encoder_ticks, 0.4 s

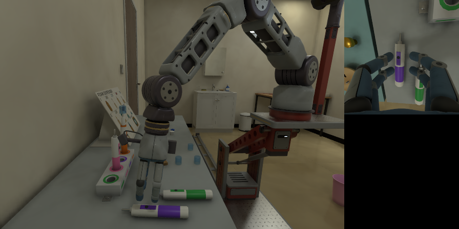R joints 60 59 78 3 34 121, 600 -606 62, 10 -12 -99, -99 4 -11, 32, tips 18 -24 147, 18 24 146, -18 25 146, -18 -25 146. Torso joints 494. Camera 1013 -575 347, -98 6 -21, 5 100 2
2726,2717,2941,2078,2432,3422,32,18,-24,147,18,24,146,-18,25,146,-18,-25,146,494

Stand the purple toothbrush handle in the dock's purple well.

2716,2796,2770,2072,2649,3469,32,18,-24,147,18,24,146,-18,24,146,-18,-25,146,494
